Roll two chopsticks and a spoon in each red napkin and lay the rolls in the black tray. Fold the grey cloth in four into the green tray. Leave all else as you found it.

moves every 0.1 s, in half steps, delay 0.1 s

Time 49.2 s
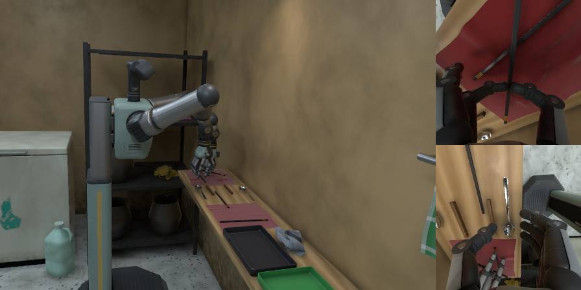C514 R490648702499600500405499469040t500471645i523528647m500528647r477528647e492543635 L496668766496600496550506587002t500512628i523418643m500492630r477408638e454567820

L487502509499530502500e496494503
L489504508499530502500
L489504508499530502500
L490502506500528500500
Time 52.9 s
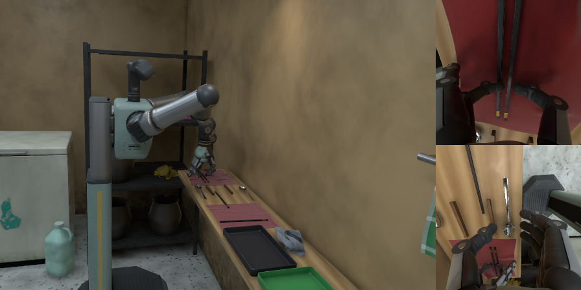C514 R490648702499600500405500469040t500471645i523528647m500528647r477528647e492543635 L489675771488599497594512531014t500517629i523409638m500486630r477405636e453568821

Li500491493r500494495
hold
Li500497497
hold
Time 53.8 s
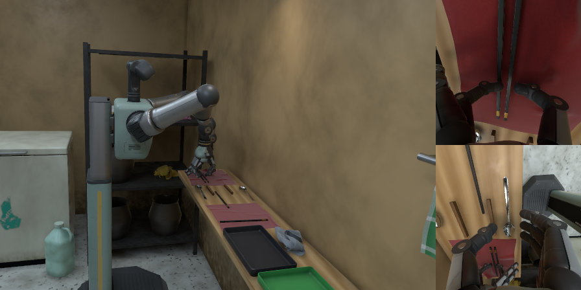C514 R490648702499600500405499469040t500471645i523528647m500528647r477528647e492543635 L489675771488599497594512530015t500518629i523398629m500485630r477398629e453567821

L497486501e496486500
L497484501
L498482499
L497480501t500502500m500498500
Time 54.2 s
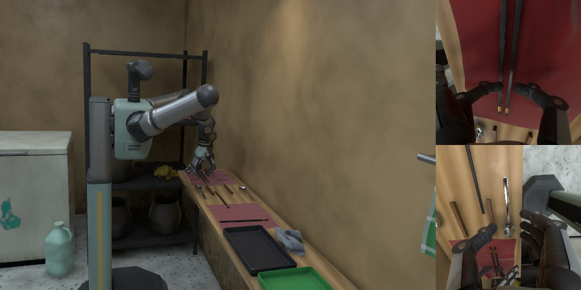C514 R490648702499600500405500469040t500471645i523528647m500528647r477528647e492543635 L489671771488599497594512531015t500518629i523398629m500485630r477398630e452564821

L493480506
L488478512501500498500
L479474526502500496500t500503500m500497500
L469470538500500496500t500501500m500498500
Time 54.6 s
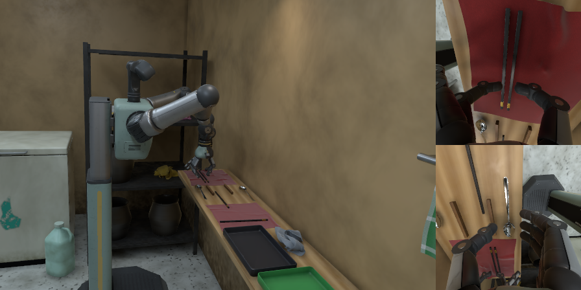C514 R490648702499600500405499469040t500471645i523528647m500528647r477528647e492543635 L486666774490599497595511531020t500520629i523398629m500482630r477398630e448561825

L459470549501500494500t500504500m500496500
L451468557503500495500t500501500m500499500
L449468560503500495500t500504500m500496500
L449468560503500495500t500501500m500499500e423480550
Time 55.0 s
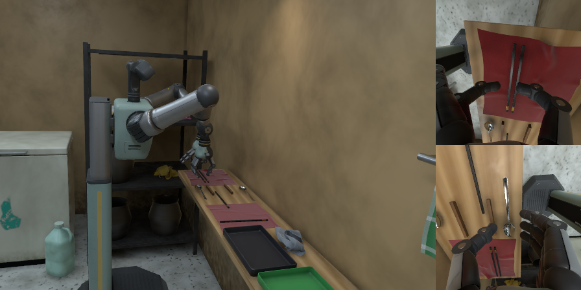C514 R490648702499600500405499469040t500471645i523528647m500528647r477528647e492544635 L478659785494600498595507531024t500522628i523398629m500480630r477398630e438558834

L450472558503500495500t500505500m500496500e424484544
L454474556503500495500t500501500m500499500
L461478546503500495500t500504501m500496500
L468482536502500496500t500505501m500495500
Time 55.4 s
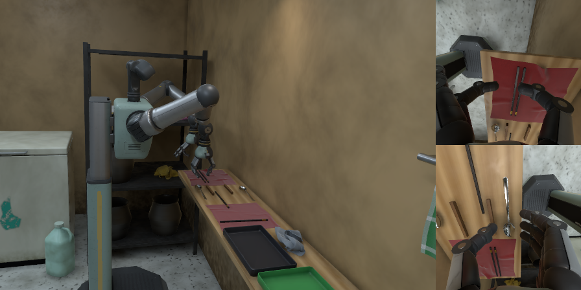C514 R490648702499600500405500469040t500471645i523528647m500528647r477528647e492543635 L468653797499600499595501531030t500525628i523398629m500477630r477398630e421556844

L480490519
hold
hold
hold
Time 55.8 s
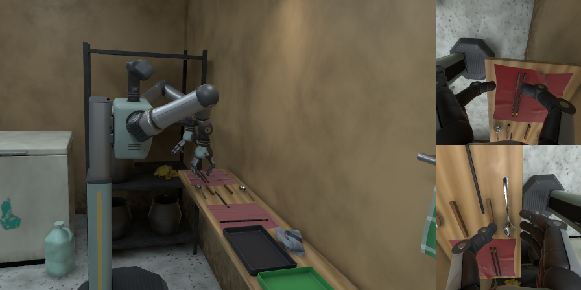C514 R490648702499600500405500469040t500471645i523528647m500528647r477528647e492543635 L465651801500600500595500531039t500529629i523398629m500472630r477398630e413556848

R499522502t500501500i500498500m500498500r500498500 L498500499
R498544504t500504499i500497499m500497499r500497499
R499560506t500501500i500498500m500498500r500498500
R501564507t500504500i500496500m500496500r500496500
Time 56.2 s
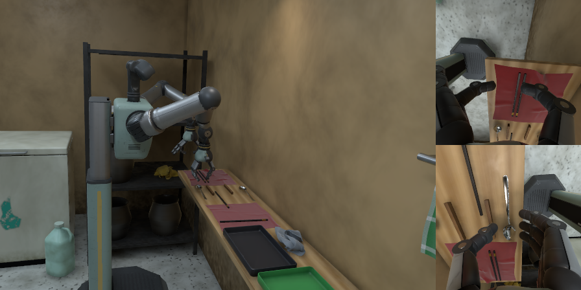C514 R490656703499600500405499469036t500473645i523526646m500526646r477526646e495548638 L465651801500600500595500531040t500529629i523398629m500472630r477398630e413556848

R500558504t500504499i500498499m500498499r500498499
R498546504t500513496i500493498m500493498r500493498
R497534501t500501500i500498500m500498500r500498500
R498526499t500505499i500498500m500498500r500498500e505510509
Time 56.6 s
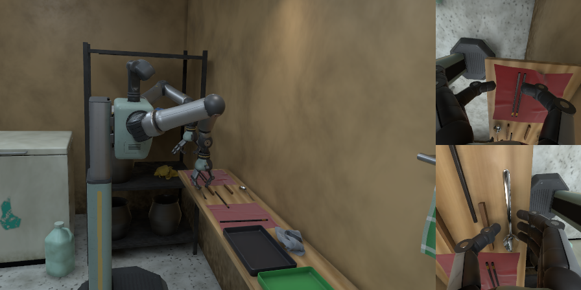C514 R491666704499600500405499469024t500480643i523522645m500522645r477522645e499554641 L465651801500600500595500531040t500529629i523398629m500472630r477398630e413556848

R498520499t500511497i500493499m500493499r500493499
R498518499t500499501i500500501m500500501r500500501
R498516499t500494502i500502501m500502501r500502501
R498514499
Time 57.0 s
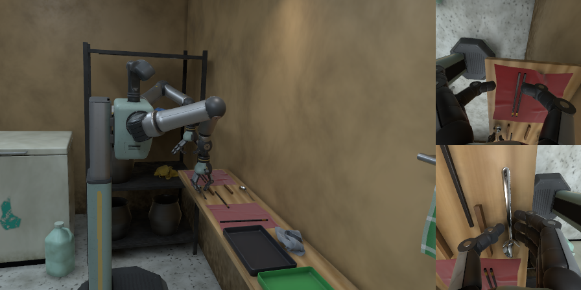C514 R491671704500600500405500469021t500481643i523520646m500520646r477520646e500557643 L465651801500600500595500531040t500529629i523398629m500472630r477398630e413556848

R498512499
R498510499 L498502499
hold
hold
R498508499t500499501
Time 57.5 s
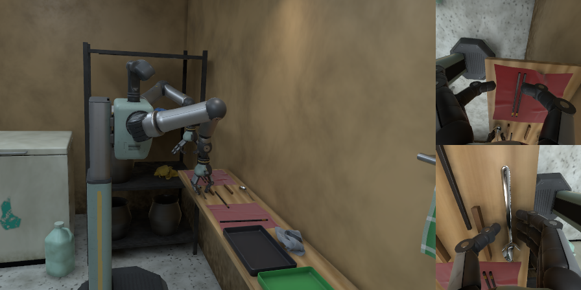C514 R491672704500600500405500469027t500477644i523522646m500522646r477522646e501558644 L465651801500600500595500531040t500529629i523398629m500472630r477398630e413556848

R498512499
hold
Rt500498501
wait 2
Rt500502500i500497500m500497500r500497500
Rt500504500i500496500m500496500r500495500
hold
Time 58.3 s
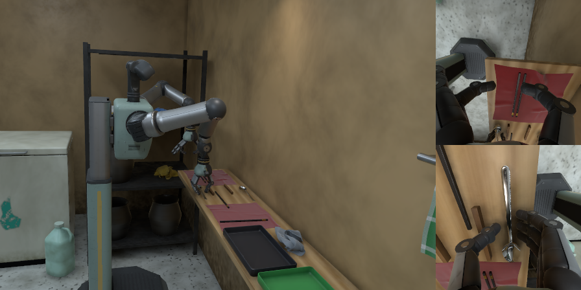C514 R491672704500600500405500469026t500477644i523521646m500521646r477521646e501558644 L465651801500600500595500531040t500529629i523398629m500472630r477398630e413556848

R498512499i500496500m500496500r500495500
Rt500504500i500496500m500496500r500495500
Ri500496500m500496500
Rt500504500i500496500m500496500r500495500
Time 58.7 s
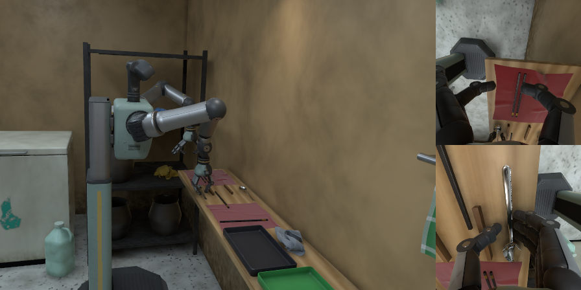C514 R491672704500600500405500469019t500480645i523517646m500516646r477515646e501558644 L465651801500600500595500531040t500529629i523398629m500472630r477398630e413556848

Ri500496500m500496500r500496500
Rt500504500i500496500m500496500r500496500
Rt500504500i500496500m500496500r500496500
Rt500504500i500496500m500496500r500496500
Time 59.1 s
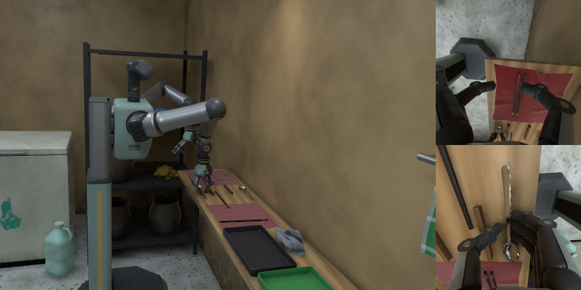C514 R491672704501600500405501469014t500481645i523513646m500512646r477511646e501558644 L465651801500600500595500531040t500529629i523398629m500472630r477398630e413556848

Rt500504500i500496500m500496500r500496500
Rt500505500i500496500m500496500r500495500
Ri500496500m500496500
Rt500505500i500496500m500496500r500497500
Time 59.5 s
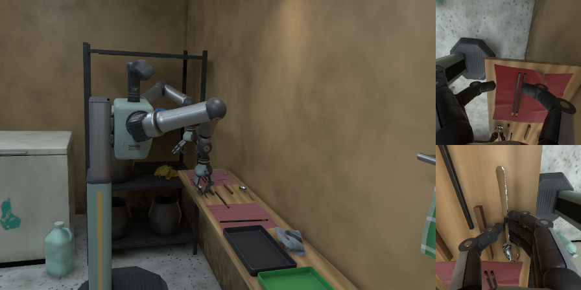C514 R491672704501600500405501469009t500482645i523509646m500508646r477506646e501558644 L465651801500600500595500531040t500529629i523398629m500472630r477398630e413556848

Rt500505500i500496500m500496500
Rt500505500
Rt500506500
Rt500503499r500499500
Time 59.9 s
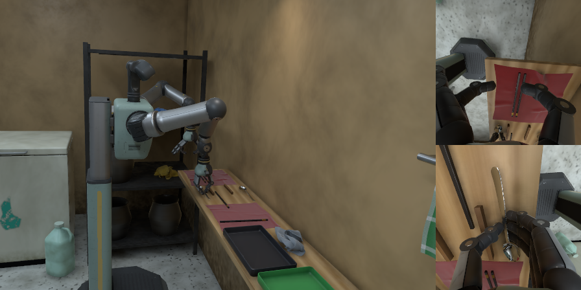C514 R491672704502600501405502470005t500482646i523505647m500505647r477504646e501558644 L465651801500600500595500531040t500529629i523398629m500472630r477398630e413556848

Rt500506497i500498499m500498499r500498499
Rt500509496i500497498m500497498r500496498
hold
Rt500507498i500498499
